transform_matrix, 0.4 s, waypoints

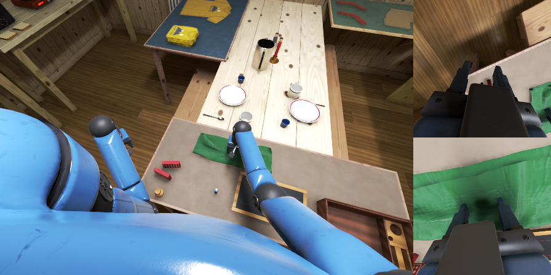R 540 -3 15, 0 0 -100, 3 -100 0, 61. L 331 478 172, 12 15 -98, 82 -58 1, 50. Base. Camera 94 20 867, 49 15 -86, 29 -96 0
right matrix: 1.000 0.026 -0.001 0.540 0.026 -1.000 -0.003 -0.003 -0.001 0.003 -1.000 0.015; gripper: 0.061
left matrix: 0.566 0.816 0.119 0.331 0.802 -0.578 0.152 0.478 0.192 0.009 -0.981 0.172; gripper: 0.050
base: 0.000 0.000 0.000

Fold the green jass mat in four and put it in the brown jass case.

right matrix: 0.995 0.100 0.000 0.539 0.100 -0.995 -0.002 -0.002 0.000 0.002 -1.000 0.018
left matrix: 0.566 0.816 0.118 0.332 0.802 -0.578 0.151 0.478 0.192 0.009 -0.981 0.172
